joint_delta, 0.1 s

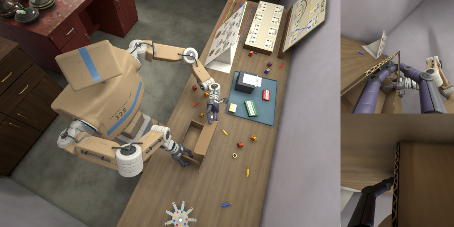R joints 111 0 -125 99 -60 -29 99, 522 -101 821, 67 -2 -75, 1 100 -1, 4, tips 0 -10 145, 0 10 145. L joints 81 32 -115 62 51 42 -114, 548 84 991, 20 -96 17, -65 0 76, 0, tips 0 11 145, 0 -3 144. Torso joints 391. Base. Camera 514 -291 1785, -20 39 -90, 91 42 -3

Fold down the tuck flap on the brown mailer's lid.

R495490492504489473521496t500514494i500480490 L494500510493479504536500t500474485i500529479 B500500500
